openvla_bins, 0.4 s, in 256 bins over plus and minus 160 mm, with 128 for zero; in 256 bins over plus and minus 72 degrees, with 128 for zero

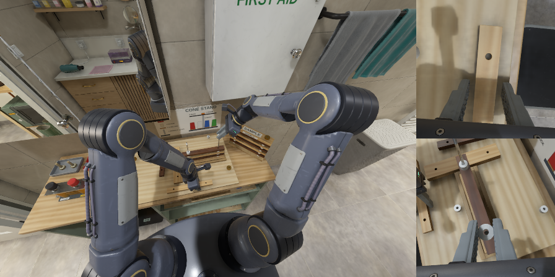R 57 -19 705, -57 51 65, 5 -76 64, 18. L -53 242 731, 21 60 77, 20 75 -63, 40. Base. Camera 743, 0 -65 -76

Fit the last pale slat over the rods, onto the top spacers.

128 131 132 128 128 128 23 128 129 129 128 128 128 35 128 128 128
